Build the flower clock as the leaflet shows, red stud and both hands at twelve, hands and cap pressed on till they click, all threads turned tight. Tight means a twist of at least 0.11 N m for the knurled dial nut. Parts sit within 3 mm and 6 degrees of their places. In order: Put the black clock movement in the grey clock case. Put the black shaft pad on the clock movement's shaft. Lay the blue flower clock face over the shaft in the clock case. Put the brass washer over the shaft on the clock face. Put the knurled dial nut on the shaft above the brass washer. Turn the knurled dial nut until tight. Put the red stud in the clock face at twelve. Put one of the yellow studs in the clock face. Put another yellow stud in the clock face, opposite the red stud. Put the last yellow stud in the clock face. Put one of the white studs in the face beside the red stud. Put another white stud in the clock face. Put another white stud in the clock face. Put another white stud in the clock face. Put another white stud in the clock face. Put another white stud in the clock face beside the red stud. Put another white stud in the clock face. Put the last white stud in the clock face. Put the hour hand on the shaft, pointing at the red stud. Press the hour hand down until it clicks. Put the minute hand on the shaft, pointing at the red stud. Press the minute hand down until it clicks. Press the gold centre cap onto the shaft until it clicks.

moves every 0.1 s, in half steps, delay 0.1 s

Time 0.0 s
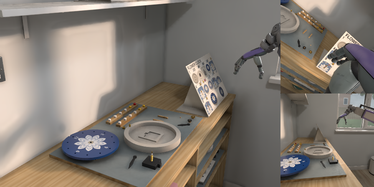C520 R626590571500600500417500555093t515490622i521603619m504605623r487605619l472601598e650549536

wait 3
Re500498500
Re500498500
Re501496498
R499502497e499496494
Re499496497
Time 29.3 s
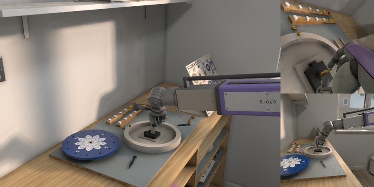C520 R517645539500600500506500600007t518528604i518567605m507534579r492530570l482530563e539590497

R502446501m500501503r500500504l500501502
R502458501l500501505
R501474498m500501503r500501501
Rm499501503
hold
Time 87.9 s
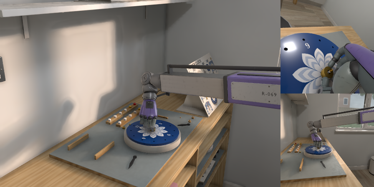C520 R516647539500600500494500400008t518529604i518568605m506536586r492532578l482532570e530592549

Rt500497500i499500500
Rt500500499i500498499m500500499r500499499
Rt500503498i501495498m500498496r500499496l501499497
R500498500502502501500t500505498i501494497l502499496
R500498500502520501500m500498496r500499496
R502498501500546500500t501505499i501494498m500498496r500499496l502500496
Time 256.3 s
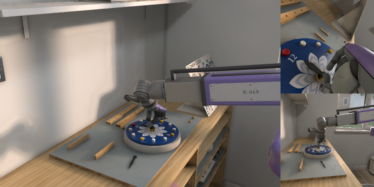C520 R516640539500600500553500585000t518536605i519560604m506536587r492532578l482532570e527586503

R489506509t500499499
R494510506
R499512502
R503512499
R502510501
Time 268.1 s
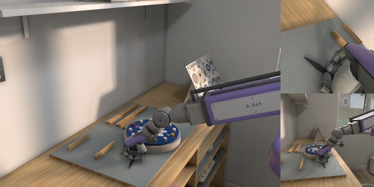C520 R495658496500600500404500529000t518538604i520557603m507533579r492530572l483530563e545599483

R502478501
R503464502500502500500m500500497r500500496l500501498
R504448508500508500500
R512430529500532500500
R520424554500558500500i501496498m500500498r500500497
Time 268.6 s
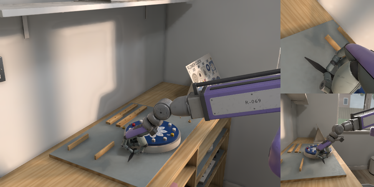C520 R496649497500600500406500533000t518538604i519557603m507533575r492529567l483531559e546593483

R526434573500580500500
R529448586501596498500
R532464593503604499500
R533474596503606499500
R534484594503604499500
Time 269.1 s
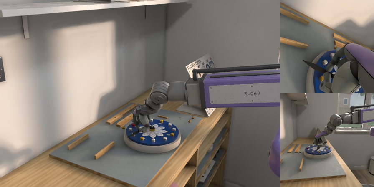C520 R503635517500600499456501590000t518538604i520556603m507533573r492529566l483531558e543581485

R532492593502602497500
R531502587502598497500
R527510580502588497500
R520518556501564498500
R515522536501540498500
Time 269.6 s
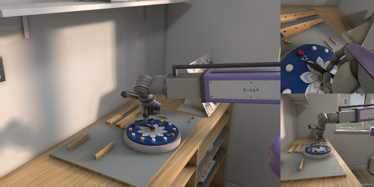C520 R510635539500600499538501593000t518538604i520556603m507533573r492529566l483531558e528580500

R508516517501520498500
hold
hold
hold
R501506498510504514500
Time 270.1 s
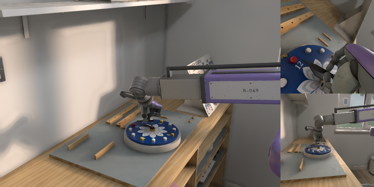C520 R511638542500600500549500587000t518538604i520556603m507533573r492529566l483531558e523583505

R502512497518508527500
R503508495515508522500
hold
hold
hold
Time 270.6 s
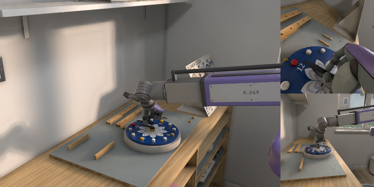C520 R511639542488599509553499585000t518538604i520556603m507533573r492529566l483531558e528586501

R503502502500498500500
R503506502500496500500
R502508501500496500500
R502506501
hold
R502500501
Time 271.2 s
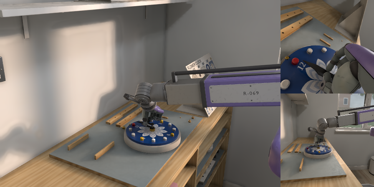C520 R511641542488599509551499586000t518538604i520556603m507533573r492529566l483531558e528587501

R500500500
hold
R501498498
R503498499
hold
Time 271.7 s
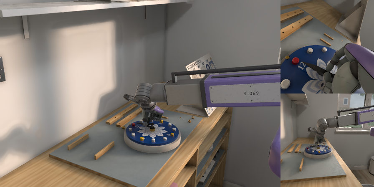C520 R511641542488599509551499586000t517538604i520556603m507533573r492529566l483531558e528588501

R504500501
hold
R503500502
R501498503
R501498503
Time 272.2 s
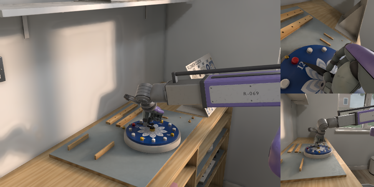C520 R511642542488599509551499586000t518538604i520556603m507533573r492529566l483531558e529588501

R499498502
R500500500t501505498
hold
R503500499
R503502499
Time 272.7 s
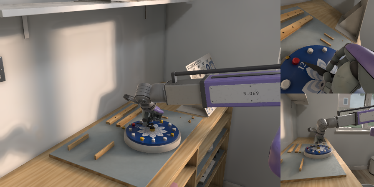C520 R511642542488599509551499586000t518538604i520556603m507533573r492529566l483531558e528588501

R503504499
R503506499
R503506499
R503508499
hold
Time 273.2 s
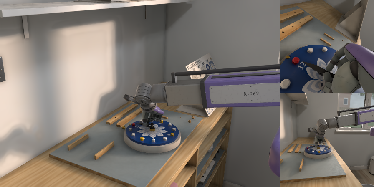C520 R511642542488599509551499586000t518538604i520556602m507533573r492529566l483531558e528588501

R503508499i500498500
hold
hold
R502502501
R502496501
